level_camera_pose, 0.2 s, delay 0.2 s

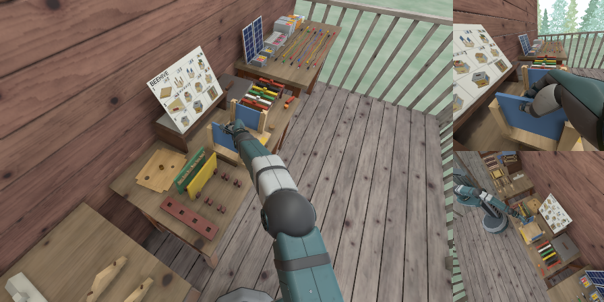R -3 667 633, -59 69 42, 55 -3 83, 3, tips 15 37 124, 21 54 126, 5 55 125. Base. Head 70 53. Camera 873, 0 80 61, 100 0 0
R499667408441569542555497583003t500500500i500500500m500500500 B500500500 E500500

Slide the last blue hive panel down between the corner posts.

R499677408441569542555497583000t505533484i498477489m500490494
